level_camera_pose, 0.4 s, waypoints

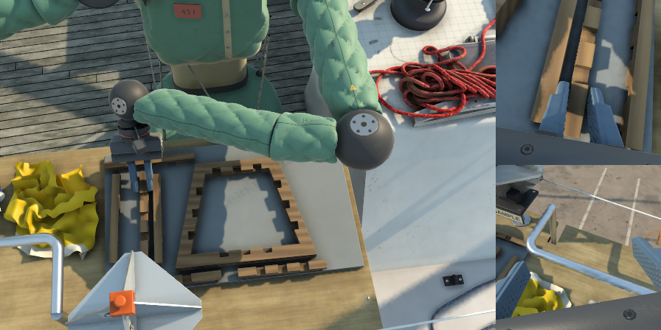R -500 864 388, 30 56 -77, -79 -31 -52, 110. L -230 1178 498, 6 77 -63, -100 0 -10, 21. Camera 1212, 1 91 42, 100 -1 0
R375716347530556423421469448110 L442795374506577437400500490021

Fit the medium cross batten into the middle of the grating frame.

R375716347530556422421469448110 L442794375506577437400499490000
